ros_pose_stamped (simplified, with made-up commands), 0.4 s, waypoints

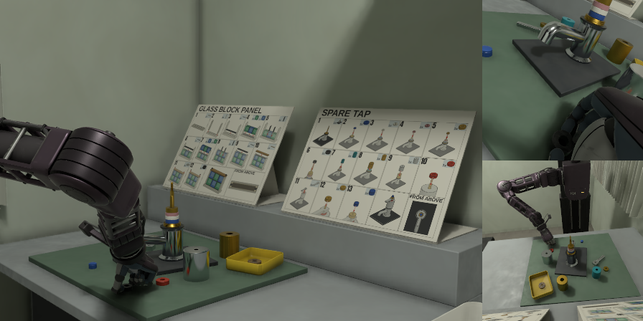R 375 -183 812, -11 32 -94, 95 32 0, 11, tips 14 22 90, 15 54 91, 5 37 60, -8 34 53, -18 33 48. Camera -186 -1143 1202, 67 74 -11, 74 -67 1
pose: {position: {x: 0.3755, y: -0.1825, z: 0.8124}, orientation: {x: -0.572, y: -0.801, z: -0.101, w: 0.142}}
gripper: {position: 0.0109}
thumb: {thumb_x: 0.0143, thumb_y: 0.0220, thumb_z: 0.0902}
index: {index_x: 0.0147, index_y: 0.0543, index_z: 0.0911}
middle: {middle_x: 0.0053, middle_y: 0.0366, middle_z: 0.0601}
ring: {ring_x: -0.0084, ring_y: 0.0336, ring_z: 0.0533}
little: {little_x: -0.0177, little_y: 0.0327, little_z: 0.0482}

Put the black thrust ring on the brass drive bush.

pose: {position: {x: 0.3915, y: -0.1742, z: 0.8728}, orientation: {x: -0.572, y: -0.802, z: -0.101, w: 0.141}}
gripper: {position: 0.0000}
thumb: {thumb_x: 0.0151, thumb_y: 0.0288, thumb_z: 0.0883}
index: {index_x: 0.0157, index_y: 0.0473, index_z: 0.0891}
middle: {middle_x: 0.0053, middle_y: 0.0367, middle_z: 0.0565}
ring: {ring_x: -0.0083, ring_y: 0.0336, ring_z: 0.0504}
little: {little_x: -0.0175, little_y: 0.0332, little_z: 0.0450}
